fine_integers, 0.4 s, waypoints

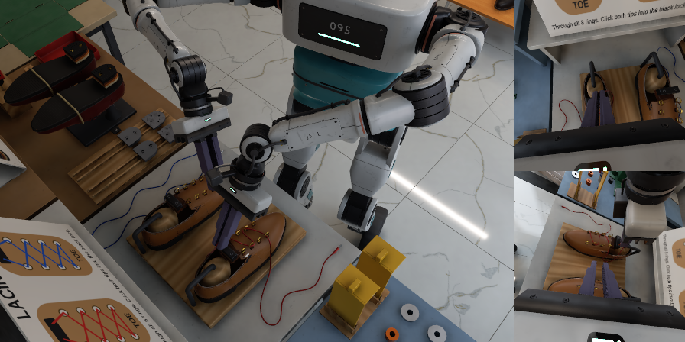R 511 -131 179, 44 43 -79, 90 -26 36, 15. L 626 -55 155, 48 -14 -86, -28 -96 0, 4. Base. Camera 967 264 1071, -48 -30 -82, -47 88 -4
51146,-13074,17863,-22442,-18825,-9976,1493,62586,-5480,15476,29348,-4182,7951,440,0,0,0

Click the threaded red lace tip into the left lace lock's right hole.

51189,-13075,17832,-22441,-18822,-9970,1493,62580,-5478,14287,29366,-4192,7899,43,-2,-1,0
